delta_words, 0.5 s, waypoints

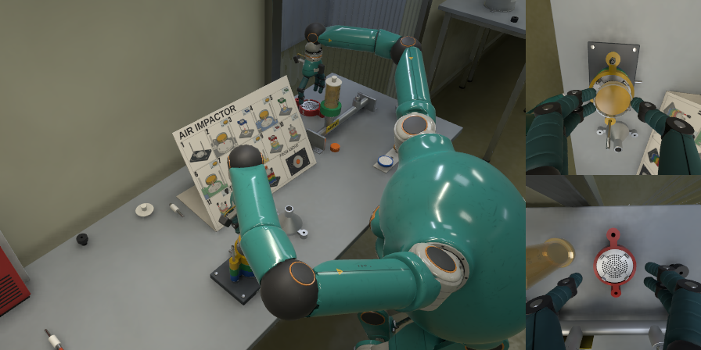R 172 887 1397, -1 100 0, 65 1 76, 88, tips 0 -53 145, 12 52 147, -12 52 147. L -34 825 678, 1 100 0, -74 0 67, 48, tips 0 33 145, 12 -31 146, -12 -32 147. Base. Camera 957, 0 68 73, 100 0 0

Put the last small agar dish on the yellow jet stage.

R right 0 tipaway 0t500500500i500500500m500500500 L right 4 down 19 tipaway 0 close 14t500491498i500507499m500508498 B500500500
